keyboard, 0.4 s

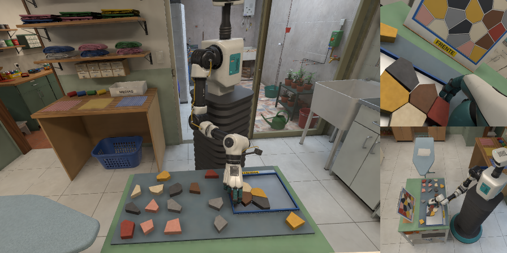R 159 635 506, 0 100 0, -15 0 -99, 53, tips 15 12 125, 24 81 126, 7 81 126, -10 42 58, -21 40 53. Base. Camera 674, -3 49 87, 100 6 0

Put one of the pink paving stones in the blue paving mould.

> r9 x1 thumb 0 1 0 ring 0 -1 5 little 0 0 4
